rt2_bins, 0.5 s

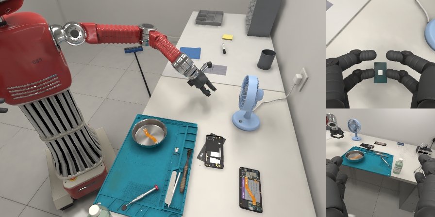R 476 -95 309, 53 82 -22, 85 -51 15, 126, tips 18 -74 147, 18 74 147, -18 74 147, -18 -74 147. L 474 746 73, 13 64 -76, 98 -20 0, 14, tips 18 15 131, 18 -14 131, -18 -17 132, -18 17 132. Camera 1057 169 701, -64 34 -69, 49 87 -3

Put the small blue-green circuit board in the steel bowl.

0 128 128 128 128 128 128 0 128 128 128 128 128 128 128 128 128 128 128 128 136 95 140 128 128 103 227 128 128 128 128 128 128 128 129 128 128 126 126
